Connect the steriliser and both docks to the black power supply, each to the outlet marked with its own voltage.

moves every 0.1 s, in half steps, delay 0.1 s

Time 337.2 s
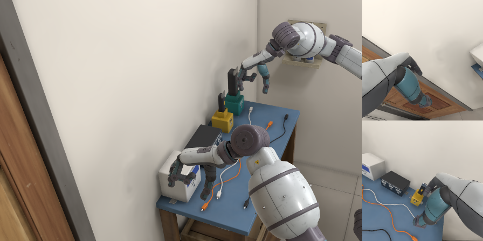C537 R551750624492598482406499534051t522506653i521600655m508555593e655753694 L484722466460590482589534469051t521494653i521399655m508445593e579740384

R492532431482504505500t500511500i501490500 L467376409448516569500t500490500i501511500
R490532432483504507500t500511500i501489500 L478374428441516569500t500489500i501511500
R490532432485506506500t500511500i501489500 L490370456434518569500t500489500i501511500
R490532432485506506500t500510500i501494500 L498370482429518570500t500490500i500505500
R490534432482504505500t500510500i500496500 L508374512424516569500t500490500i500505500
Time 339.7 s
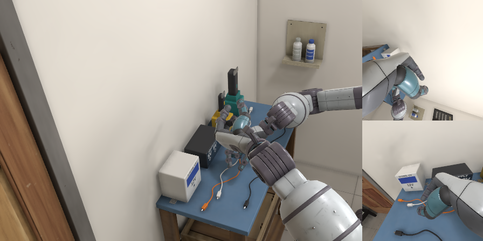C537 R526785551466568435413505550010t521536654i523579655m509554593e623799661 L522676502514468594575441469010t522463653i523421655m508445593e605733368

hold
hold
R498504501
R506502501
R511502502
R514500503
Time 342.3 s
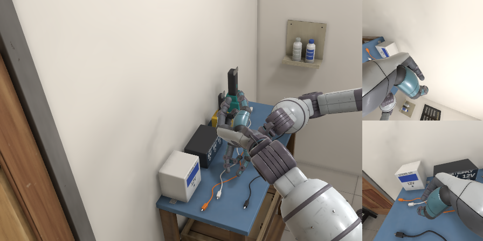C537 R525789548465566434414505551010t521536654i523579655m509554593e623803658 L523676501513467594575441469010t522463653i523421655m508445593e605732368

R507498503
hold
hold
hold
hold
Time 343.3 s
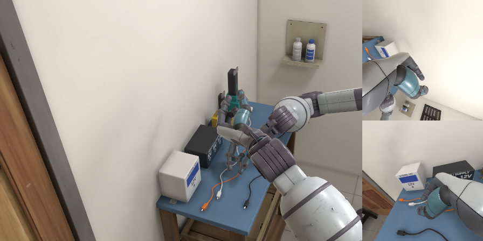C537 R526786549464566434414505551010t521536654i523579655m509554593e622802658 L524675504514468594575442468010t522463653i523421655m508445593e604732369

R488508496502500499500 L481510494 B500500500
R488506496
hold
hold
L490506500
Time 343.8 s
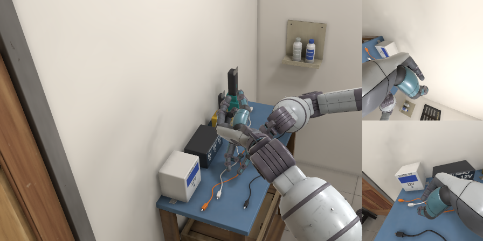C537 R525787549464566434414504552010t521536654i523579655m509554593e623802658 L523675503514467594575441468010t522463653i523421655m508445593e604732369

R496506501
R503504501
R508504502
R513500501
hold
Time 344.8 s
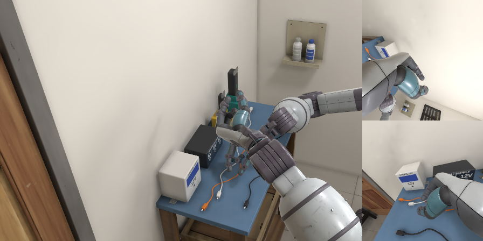C537 R525788548464566434414504552010t521536654i523579655m509554593e623803658 L523676503514467593575441468010t522463653i523421655m508445593e604732369

R473522478496500501500
R492506503500500500500 B500500500
hold
hold
R494502502499500498500
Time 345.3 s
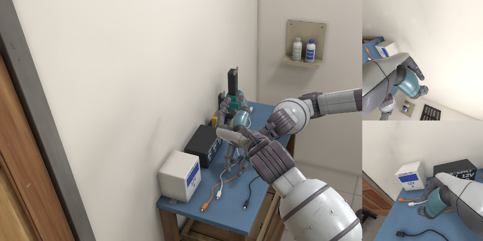C537 R525789548464566434414504552010t521536654i523579655m509554593e623803658 L523676502514467593575441468010t522463653i523421655m508445593e604732369

hold
R495500503500500500500
R497490502
R491488494498500501500
R478496479496500501500
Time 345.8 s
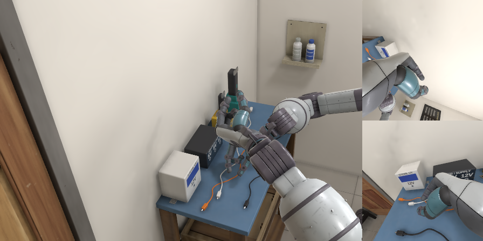C537 R526788548464566434415505552010t521536654i523579655m509554593e623803658 L523676503514467593575441468010t522463653i523421655m508445593e604733369

R468514464494498502500
R492510498501500497500 L482510495 B500500500
B500501500
R496506501502500499500 B500501500
hold
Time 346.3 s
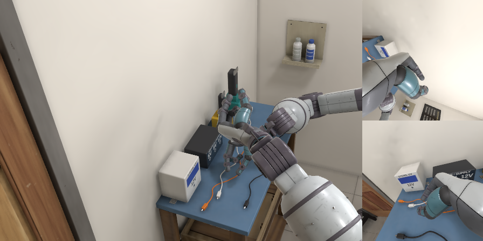C537 R525788549463566434415504553010t521536654i523579655m509554593e623803657 L524675504514468593575442468010t522463653i523421655m508445593e604732370

L483510500
R496506501
R503504501
R506504501
R511500502
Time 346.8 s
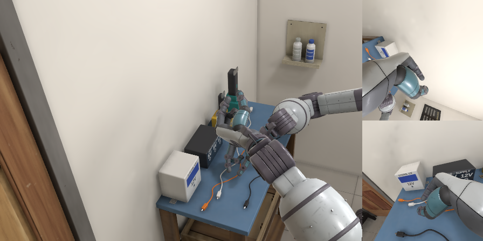C537 R526788548463566435415504553010t521536654i523579655m509554593e623803658 L522676502514467593574441468010t522463653i523421655m508445593e604732369

hold
R495504503 B500500500
R487506499
R483508492
R477514484497498499500
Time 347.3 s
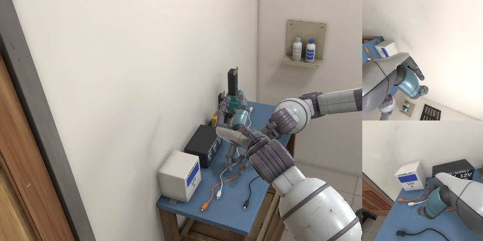C537 R526788549463566435415504553010t521536654i523579655m509554593e623803658 L523675503514467593574441468010t522463653i523421655m508445593e604732369

R471520479
R467524476496498501500
R491508504499500498500 B500500500
R489508502
hold
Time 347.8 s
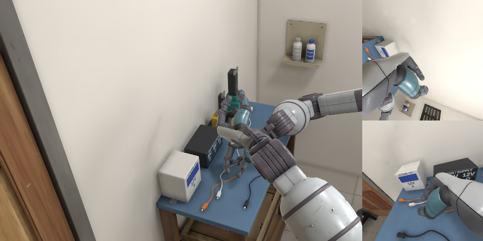C537 R524790548463566434415505553010t521536654i523579655m509554593e623804657 L523676503514467593574441468010t522463653i523421655m508445593e604732369

R494504502500500500500
hold
R492506503
R494492502
R493480497
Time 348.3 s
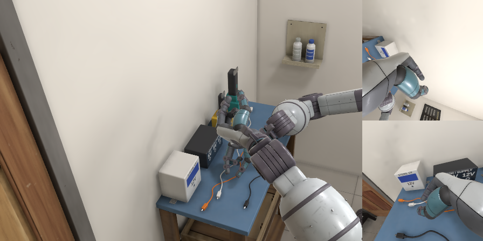C537 R524790548463566434415505553010t521536654i523579655m509554593e623804657 L523675503514467593574441468010t522463653i523421655m508445593e604732369

R482490481496498501500
R492512503501500497500
hold
hold
L489508505
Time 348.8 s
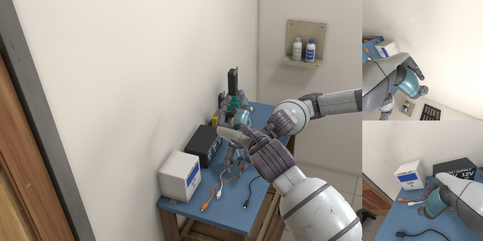C537 R525790548463566435415505553010t521536654i523579655m509554593e623804657 L523675503514467593575441468010t522463653i523421655m508445593e604732370

hold
R498506504
R505504504
R509504503
R511502505
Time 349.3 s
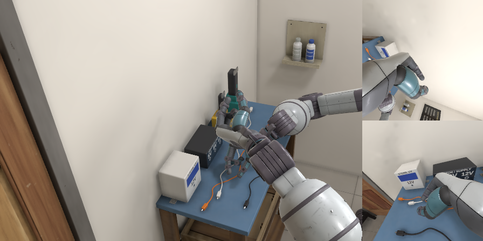C537 R526790547464566435415505553010t521536654i523579655m509554593e624804658 L522676502514467593574441468010t522463653i523421655m508445593e604732369

hold
R495502503 B500500500
R488504501
R484506494498500501500 L495502506
R477514487
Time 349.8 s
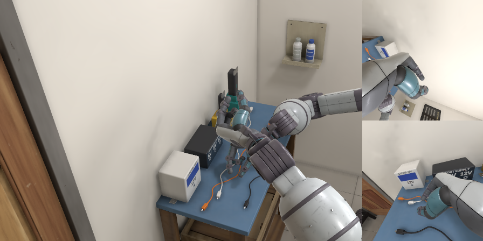C537 R526790548463566435415505553010t521536654i523579655m509554593e624804658 L523676503514467593575441468010t522463653i523421655m508445593e604732369

R469520480497498499500
R492506503499500498500 B500500500
hold
hold
R493504505500500500500
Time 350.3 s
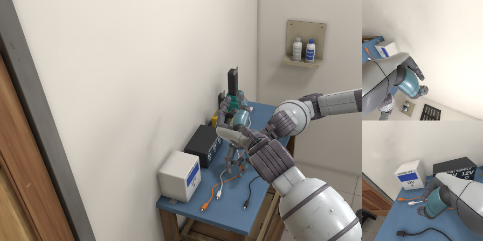C537 R525790547463566435415505553010t521536654i523579655m509554593e623804657 L523676503514467593574441468010t522463653i523421655m508445593e604732370

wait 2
R494494502
R496480501
R483488485497498499500
R492508503499500498500
hold
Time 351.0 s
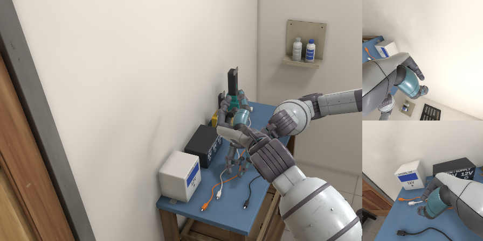C537 R526790547463566435415505553010t521536654i523579655m509554593e623804657 L523675503514467593574441468010t522463653i523421655m508445593e604732370

hold
R492504503500500500500
hold
R498506504499500498500
R505504504
R511504505
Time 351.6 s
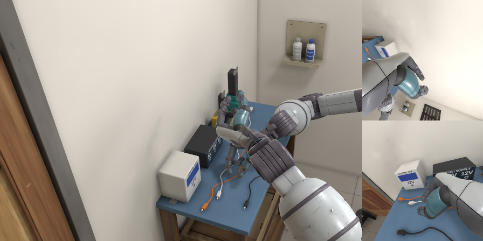C537 R526790547463566434415506553010t521536654i523579655m509554593e623804657 L523676503514467593574441468010t522463653i523421655m508445593e604732370

R509502506
hold
R493502505e496490505 B500500500
Re491466518
R498504504
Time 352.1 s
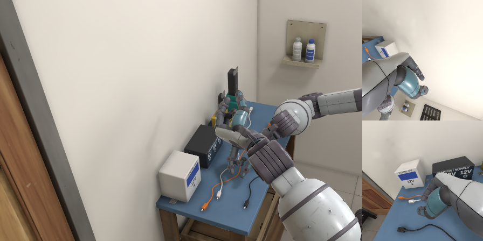C537 R527790547463566434415506553010t521536654i523579655m509554593e624804658 L522676503514467593574441468010t522463653i523421655m508445593e604732369

R497506502
hold
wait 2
R498502504
R502498506
R505492511
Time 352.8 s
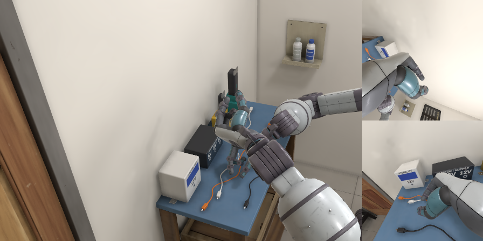C537 R527790547463566434415506553010t521536654i523579655m509554593e624804658 L522676503514467593574441468010t522463653i523421655m508445593e604732369

R512482518
R520474523
R498502501
hold
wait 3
R526470516
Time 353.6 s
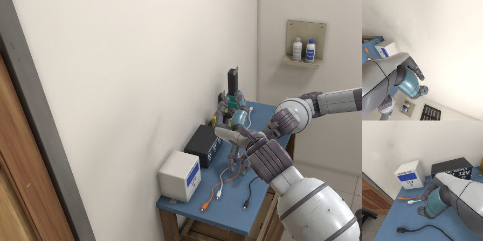C537 R528789548463566434415506553010t521536654i523579655m509554593e624803659 L522676503514467593574441468010t522463653i523421655m508445593e604732370

R554440533
R567422542
R565426538
R555438531
R540454523
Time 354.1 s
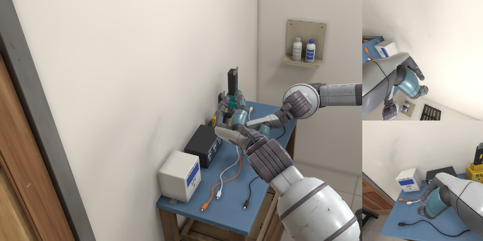C537 R543772557463566434416506553010t521536654i523579655m509554593e629794669 L522676504514467593574441468010t522463653i523421655m508445593e604732370

R522474514
hold
hold
hold
hold
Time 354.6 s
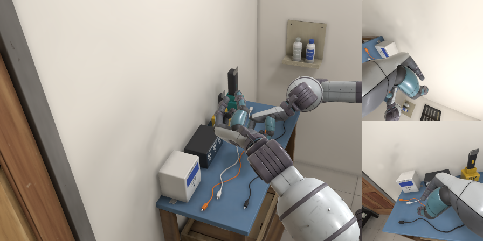C537 R546769559464566434415506553010t521536654i523579655m509554593e629792670 L522676504514467593574441468010t522463653i523421655m508445593e604732370

hold
Re501476516
Re503450529
Re505436535
Re505436533
Re504436531
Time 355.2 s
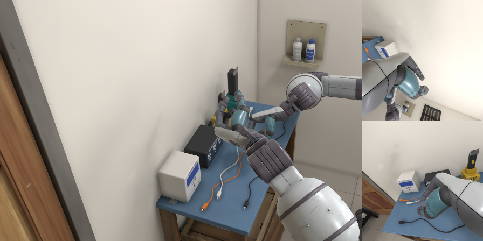C537 R546769559463566434416506553010t521536654i523579655m509554593e630780677 L522676504514467593574441468010t522463653i523421655m508445593e604732370

Re504436527
Re504438524
Re505440521
Re504438519
Re502438518
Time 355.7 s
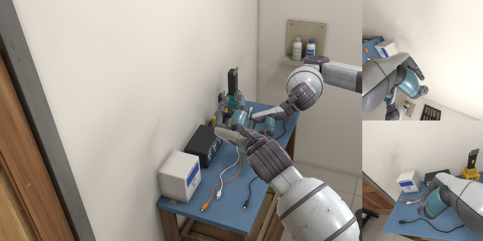C537 R546769559463566434416506553010t521536654i523579655m509554593e631767682 L522676504514467593574441468010t522463653i523421655m508445593e604732370

Re503440515
Re502440513
Re502440511
Re503442508
Re502444506
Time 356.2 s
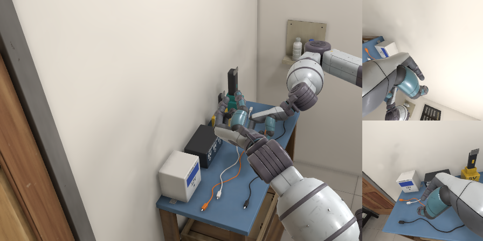C537 R546769559463566434416506553010t521536654i523579655m509554593e631752685 L522676504514467593574441468010t522463653i523421655m508445593e604733370

hold
hold
hold
hold
hold
R490508492 L498506494494500502500
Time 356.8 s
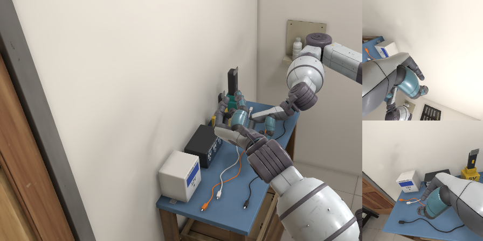C537 R546769559464566434415506553010t521536654i523579655m509554593e631744686 L522676504514467593574441468010t522463653i523421655m508445593e604733370

R477520484498500501500 L498514487489502505500
R456538467e455528473 L496528476480504509500
R440552454497498502500e442538462 L494540470472504512500
R430560446e434544453 L492542464466504514500
R430562446497498502500e439548452 L492544464464506515500
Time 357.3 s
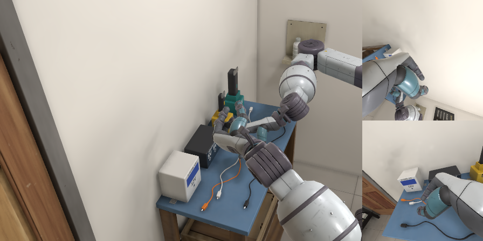C537 R534779550464564433415506552010t521536654i523579655m509554593e620752678 L521685498518488598578442478010t522463653i523421655m508445593e606732369

R431564448498498504500e443548452 L495542465464506515500
R436564452498500504500e449550450 L495542467466506514500
R449558460497500502500e462544458 L495542467465506516500
R461546471 L495542467465506516500
R476534482 L497542468464506515500
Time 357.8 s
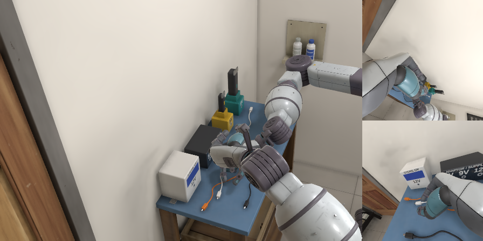C537 R518794539464562431414506551010t521536654i523579655m509554593e608763667 L519698488523521595585448491010t522463653i523421655m508445593e606732369

R486520490 L499542470464506515500
R492512496 L496544469464504515500
R496506498 L496544469466504514500
L496544469466506514500
L496544469464506515500
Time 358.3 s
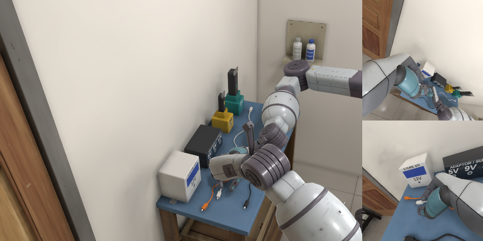C537 R516797537464562431414506551010t521536654i523579655m509554593e607765665 L519709480522549584590457501010t522463653i523421655m508445593e605732369

L497544471464506515500
L498544472464506515500
L498544472464506515500
L497544471466506514500
L497546471467504515500
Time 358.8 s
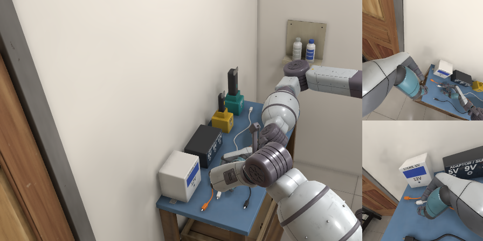C537 R516797537463562431414506551010t521536654i523579655m509554593e607765665 L517723471517578561596473508010t522463653i523421655m508445593e605732369

L498546472467504515500
L500536478472504512500
L500524486478504507500
L499516491486502505500
L499510496
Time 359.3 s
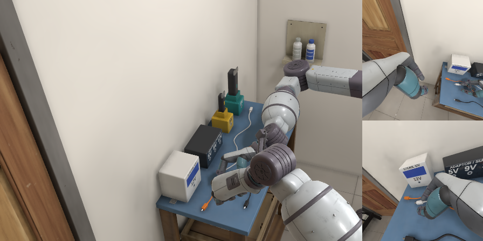C537 R516797537463562431414506551010t521536654i523579655m509554593e607765665 L517732465511590542598484510010t522463653i523421655m508445593e607733368

L501506497
L499502498498500501500
L500500500
hold
hold
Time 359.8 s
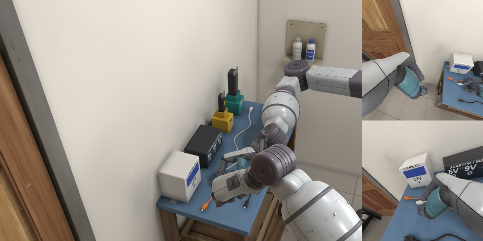C537 R516797537463562431414506551010t521536654i523579655m509554593e607765665 L517733464510591540598485510010t522463653i523421655m508445593e607733368

hold
R493500500
R487500502
R479502505
R476506507
R480516506
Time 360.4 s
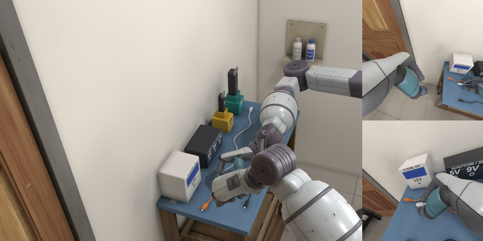C537 R512798538464562431414506551010t521536654i523579655m509554593e606765664 L517733464510591541598485510010t522463653i523421655m508445593e607733368

R488526501
R494528495
R497520488e491510487
R495512486e488504486
R494510485e487500487
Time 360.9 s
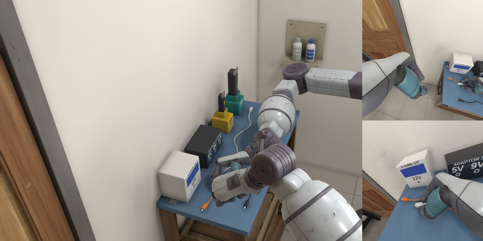C537 R510802536463562431414506551010t521536654i524578655m509554593e605768663 L517733464510591541598485510010t522463653i523421655m508445593e607733368

R497510488502500499500e489504488
R497508492i499502501e493504490
R498508494e497504495
Ri499503500e497504495
hold
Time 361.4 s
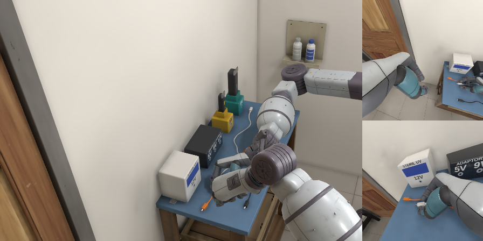C537 R510802535463562431414505551009t522537653i524578655m509554593e603768661 L517733464510591541598485510010t522463653i523421655m508445593e607733368

Ri499504500
Rt499503500i499501501
Rt500506500i500498501
R499506498i500497501
Rt500506500i501495500
Rt499505500i500494500
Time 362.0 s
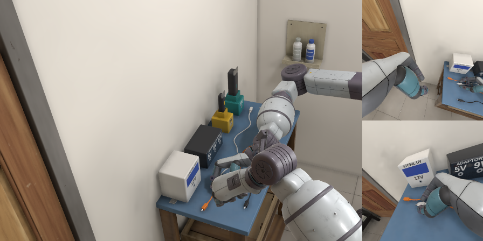C537 R510802535463562431414505551003t522542654i524577655m509554593e603768661 L517733464510591541598485510010t522463653i523421655m508445593e607733368

Rt499505500i500494500
Rt499504499i500496499m500500499
R500502500t500510496i501490496m500500497
R500496500t501516493i503484493m500499496
R500486500t501517493i503483493m500500496
